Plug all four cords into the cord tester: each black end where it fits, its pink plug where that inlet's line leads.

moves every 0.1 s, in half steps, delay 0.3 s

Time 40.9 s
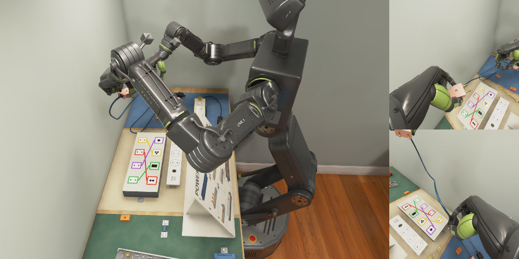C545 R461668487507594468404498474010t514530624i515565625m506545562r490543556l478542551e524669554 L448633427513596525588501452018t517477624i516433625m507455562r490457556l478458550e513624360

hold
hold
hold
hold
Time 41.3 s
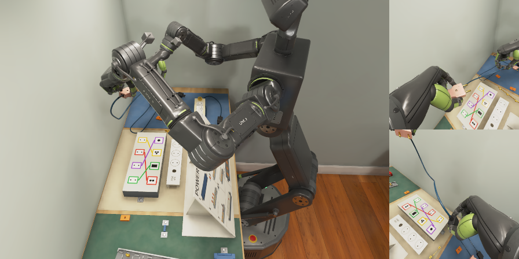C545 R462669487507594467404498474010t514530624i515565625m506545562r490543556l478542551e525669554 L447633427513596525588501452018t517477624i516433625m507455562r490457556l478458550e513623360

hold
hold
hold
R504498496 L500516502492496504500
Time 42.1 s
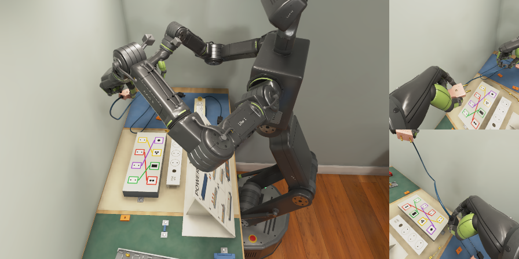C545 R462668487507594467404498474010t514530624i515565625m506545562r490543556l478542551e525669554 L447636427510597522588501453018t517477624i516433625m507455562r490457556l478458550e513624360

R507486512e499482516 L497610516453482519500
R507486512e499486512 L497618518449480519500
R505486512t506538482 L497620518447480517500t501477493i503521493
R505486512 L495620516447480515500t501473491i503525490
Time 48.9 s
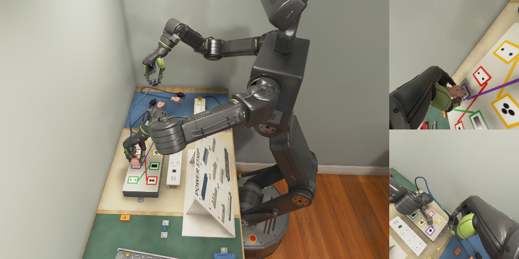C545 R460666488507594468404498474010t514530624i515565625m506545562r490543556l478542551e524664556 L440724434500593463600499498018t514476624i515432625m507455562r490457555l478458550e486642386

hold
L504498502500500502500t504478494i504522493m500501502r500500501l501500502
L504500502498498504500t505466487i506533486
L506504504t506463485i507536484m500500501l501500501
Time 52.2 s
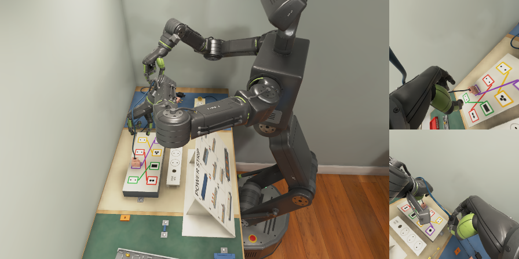C545 R460666488507594467404498474010t514530624i515565625m506545562r490543556l478542551e524665556 L449689441498595468600501497029t516483624i515423625m506456574r490460566l479461560e489629383

R510510493486506497500t501538481 L558386434504510506500
R514490507502500502500t496537482 L514490505500500502500t499501500l499501499
hold
Ll498501499
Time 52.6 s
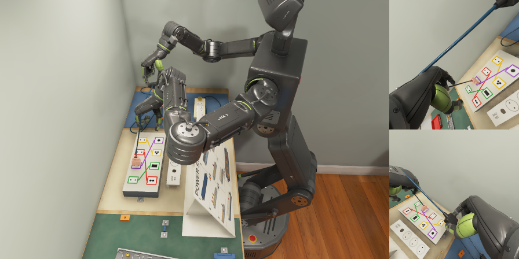C545 R459667485507592462403498476009t521531624i515565625m506545562r490543556l478542551e524666556 L459679434501596473599495488029t515483624i515423625m506456574r491459567l481460560e500628369

hold
Ll498501498
hold
Rt498537481i508461479
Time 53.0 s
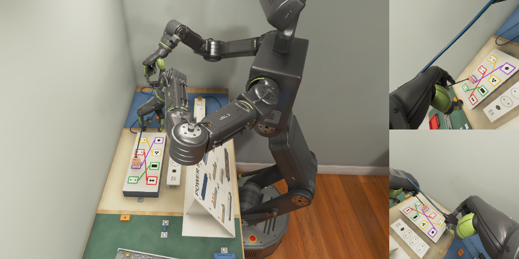C545 R461666486507593464403497475009t519531624i515565625m506545562r490543556l478542551e524666556 L461680435503596474599493487029t515484624i515423625m506456574r491460567l480460560e500629369

Ll498502499
hold
hold
Rt499537482
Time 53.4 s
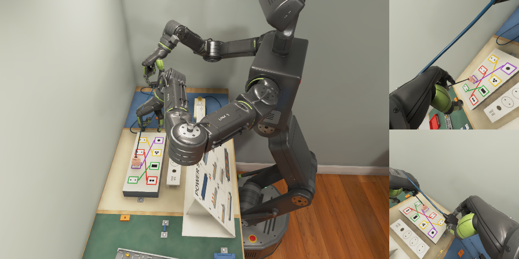C545 R460666485507593464403498475009t518531624i515565625m506545562r490543556l478542551e524666556 L461680435503596474599493487029t515484624i515423625m506456574r490460566l480460559e500629369

hold
hold
hold
hold
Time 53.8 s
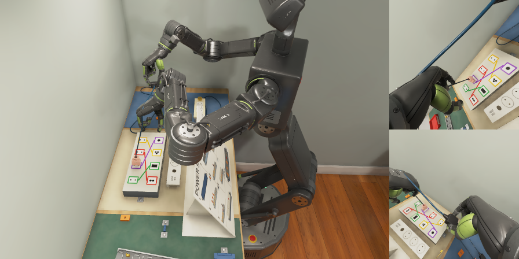C545 R460666485507593464403498475010t516531624i515565625m506545562r490543556l478542551e524666556 L461680435503596473599493487029t515484624i515423625m506456574r490460566l479461560e500629369

hold
hold
hold
hold
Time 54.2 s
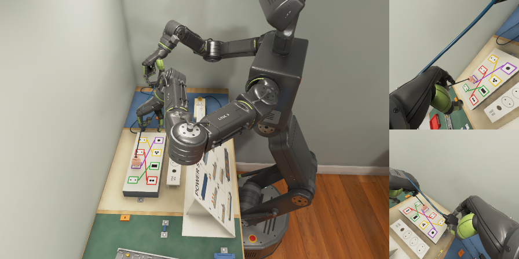C545 R460666485507593464403498475010t515531624i515566625m506545562r490543556l478542551e524666556 L461680435503596473599493487029t515484624i515423625m506456574r490460566l479461560e500629369

hold
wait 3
Ll499501500
hold
hold
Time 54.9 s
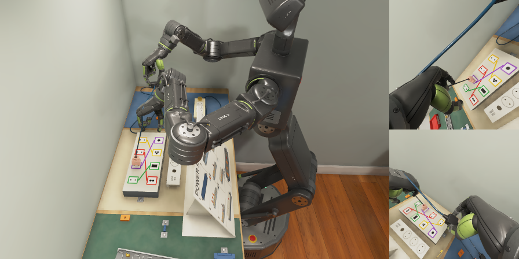C545 R460666485507593464403498475009t515531624i515566625m506545562r490543556l478542551e524666556 L461680435503596473599493487029t515484624i515423625m506456574r490460566l479461560e500629369

hold
Ll498500499
hold
hold
hold
hold
Ll498501500
hold
Ll498502500
hold
hold
Ll499501499
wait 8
Ll498501498
hold
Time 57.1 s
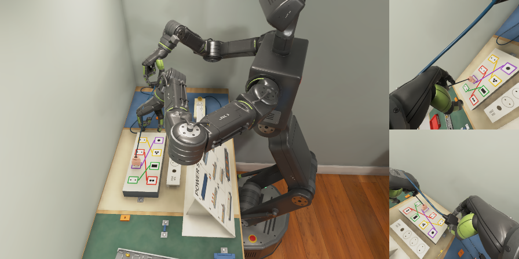C545 R460666485507593464403498475009t514531624i515566625m506545562r490543556l478542551e524666556 L461680435503596473599493487029t515484624i515423625m506456574r490460566l479461559e500629369

hold
hold
Ll499501499
hold
hold
hold
hold
hold
hold
Ll498501500
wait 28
Rt503536483
hold
hold
L500486502t500499500
L498498502499496512500t501496500i501504500r500500499l499500499
L498510504499498514500t500500501i501500500l500499500
L496526504499498514500t500500501l499500500
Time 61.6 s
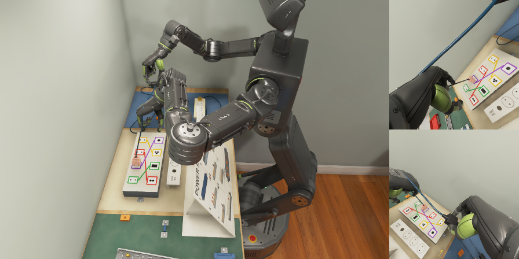C545 R460666485507593464403498475009t514531624i515566625m506545562r490543556l478542551e524666556 L461680435503596473599493487029t515484624i515423625m506456574r490460566l479461560e500629369

L494540504501498512500t500501500i500499500l499500501
L492552504501498510500i499500500l500501500
Rt505537482 L492556504500500508500
L494556506502500508500r500500501l501500500e491516509
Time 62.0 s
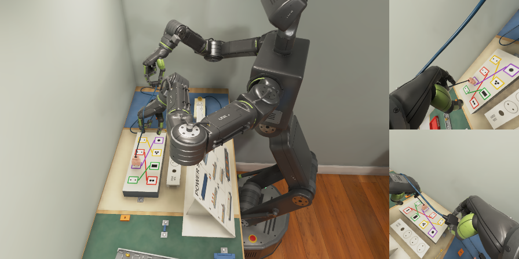C545 R461666486507593464403497475009t513531624i515565625m506545562r490543556l478542551e524666556 L460685435497596473599500488028t515483625i516424625m506456574r490460566l478461559e499630370

Rt509536483 L496550506502500508500
L498540504500500508500
Rt512536483 L500530504500500506500
L500522504
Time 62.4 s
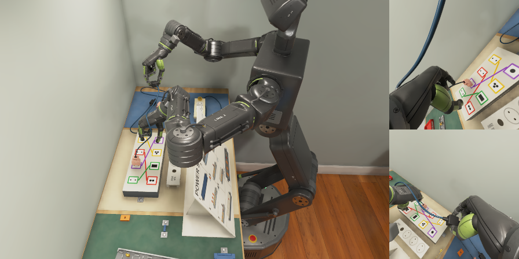C545 R460666486507593464403498475009t508531623i516565625m506545562r490543556l478542551e524666555 L458697436491596474599506488028t515483624i515424625m506456574r490460566l479461560e497634371

L500512502
hold
hold
Rt510537482i507461480 L504496502
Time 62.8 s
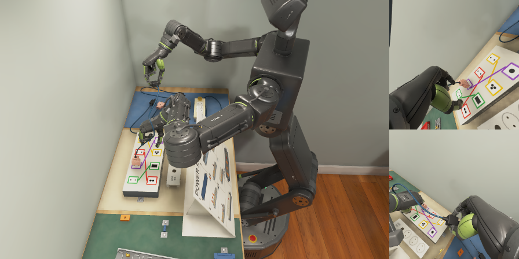C545 R460666486507593464403498475009t510531623i516565625m506545562r490543556l478542551e524666555 L457703437488596474599509488028t515483624i515424625m506456574r490460566l479461560e495637373

hold
R504498502
hold
hold
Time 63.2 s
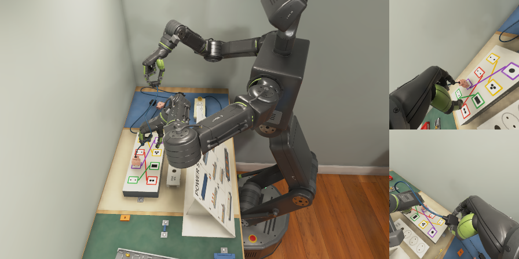C545 R460666486507593464403498475009t512531624i516565625m506545562r490543556l478542551e524666555 L457704437488596474599509488028t515483624i515424625m506456574r490460566l479461560e495638373

hold
hold
hold
hold
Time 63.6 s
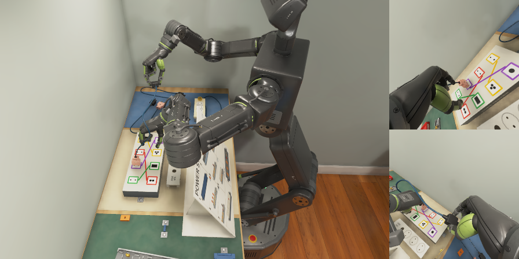C545 R460666486507593464403498475010t515530624i515565625m506545562r490543556l478542551e524666555 L457704437488596474599509488028t515483624i515424625m506456574r490460566l479461560e495638373

hold
hold
hold
hold
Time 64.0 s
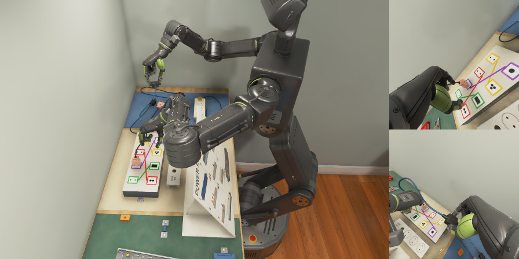C545 R460666486507593464403498475010t515530624i515565625m506545562r490543556l478542551e524666555 L457704437488596474599509488028t515483624i515424625m506456574r490460566l479461560e495638373

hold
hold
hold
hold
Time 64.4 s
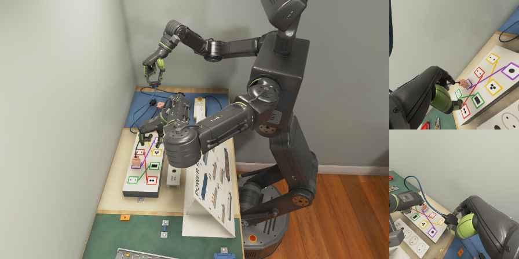C545 R460666486507593464403498475010t516530624i515565625m506545562r490543556l478542551e524666555 L457704437488596474599509488028t515483624i515424625m506456574r490460566l479461560e495638373

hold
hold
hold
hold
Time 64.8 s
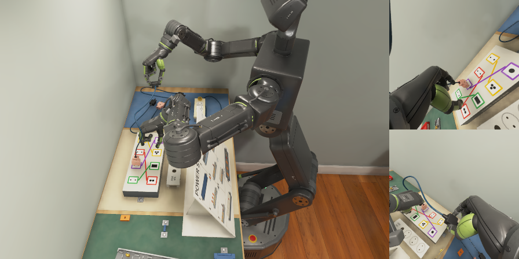C545 R460666486507593464403498475010t516530624i515565625m506545562r490543556l478542551e524666555 L457704437488596474599509488028t515483624i515424625m506456574r490460566l479461560e495638373

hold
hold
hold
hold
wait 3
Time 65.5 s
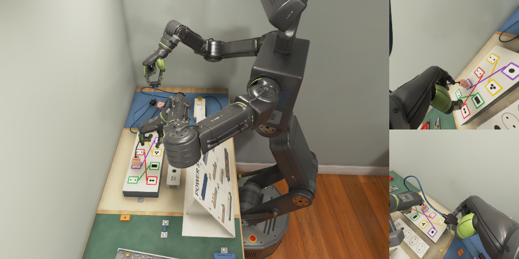C545 R460666486507593464403498475010t516530624i515565625m506545562r490543556l478542551e524666555 L457704437488596474599509488028t515483624i515424625m506456574r490460566l479461560e495638373

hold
Rt503537482
hold
hold
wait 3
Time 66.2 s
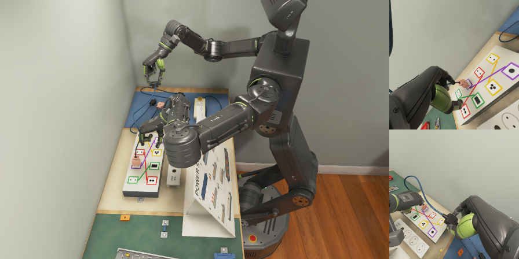C545 R460666486507593464403498475010t516530624i515565625m506545562r490543556l478542551e524666555 L457704437488596474599509488028t515483624i515424625m506456574r490460566l479461560e495638373

hold
hold
hold
hold
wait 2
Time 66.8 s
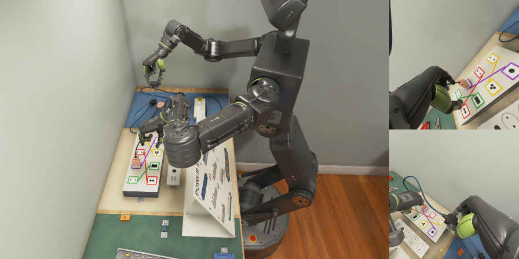C545 R460666486507593464403498475010t516530624i515565625m506545562r490543556l478542551e524666555 L457704437488596474599509488028t515483624i515424625m506456574r490460566l479461560e495638373

hold
hold
hold
hold
Rt503537482
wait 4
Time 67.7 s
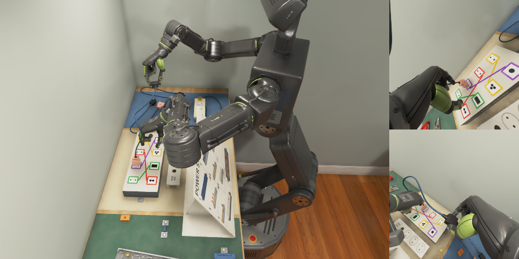C545 R460666486507593464403498475010t515530624i515565625m506545562r490543556l478542551e524666555 L457704437488596474599509488028t515483624i515424625m506456574r490460566l479461560e495638373

hold
hold
hold
hold
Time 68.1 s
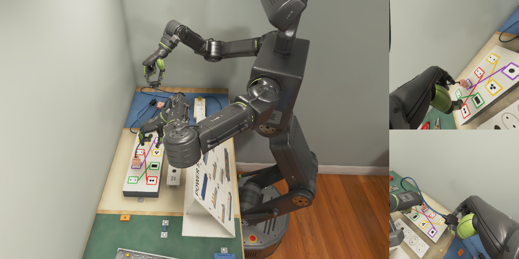C545 R460666486507593464403498475010t514530624i515565625m506545562r490543556l478542551e524666555 L457704437488596474599509488028t515483624i515424625m506456574r490460566l479461560e495638373

hold
hold
hold
hold
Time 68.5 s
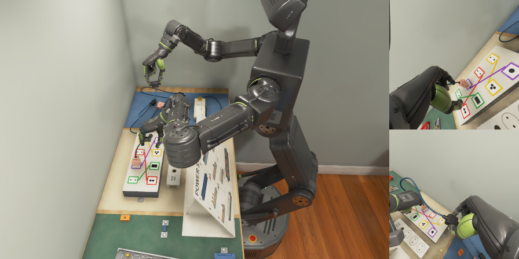C545 R460666486507593464403498475010t513530624i515565625m506545562r490543556l478542551e524666555 L457704437488596474599509488028t515483624i515424625m506456574r490460566l479461560e495638373

hold
hold
hold
hold
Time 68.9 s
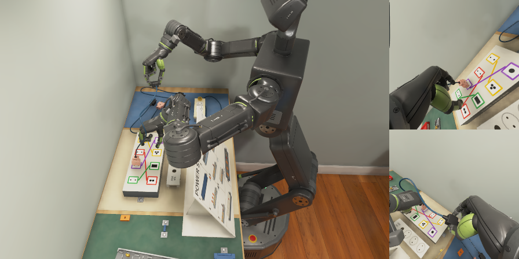C545 R460666486507593464403498475010t513531624i515565625m506545562r490543556l478542551e524666555 L457704437488596474599509488028t515483624i515424625m506456574r490460566l479461560e495638373

hold
hold
hold
Rt507537482
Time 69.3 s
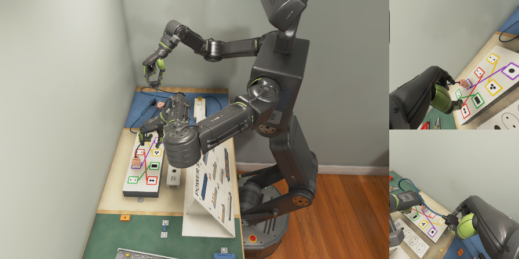C545 R460666486507593464403498475010t513531624i515565625m506545562r490543556l478542551e524666555 L457704437488596474599509488028t515483624i515424625m506456574r490460566l479461560e495638373

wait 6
Rt508537482
hold
hold
hold
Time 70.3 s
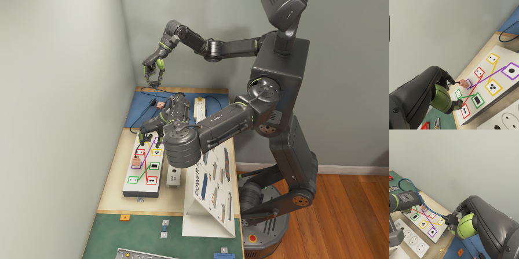C545 R460666486507593464403498475009t513531624i515565625m506545562r490543556l478542551e524666555 L457704437488596474599509488028t515483624i515424625m506456574r490460566l479461560e495638373

hold
hold
hold
hold
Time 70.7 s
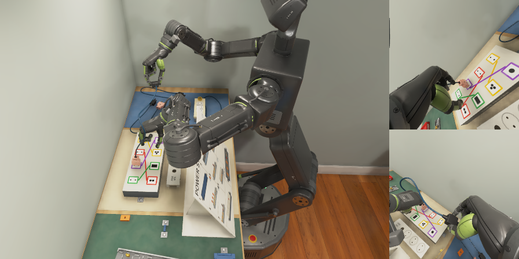C545 R460666486507593464403498475010t514530624i515565625m506545562r490543556l478542551e524666555 L457704437488596474599509488028t515483624i515424625m506456574r490460566l479461560e495638373

hold
hold
hold
hold
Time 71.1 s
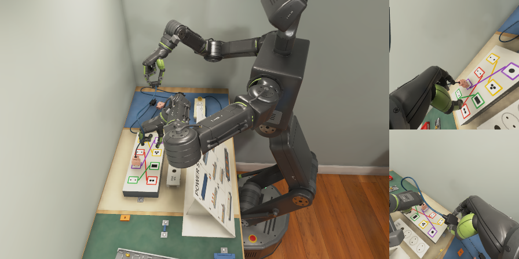C545 R460666486507593464403498475010t515530624i515565625m506545562r490543556l478542551e524666555 L457704437488596474599509488028t515483624i515424625m506456574r490460566l479461560e495638373

hold
hold
hold
hold
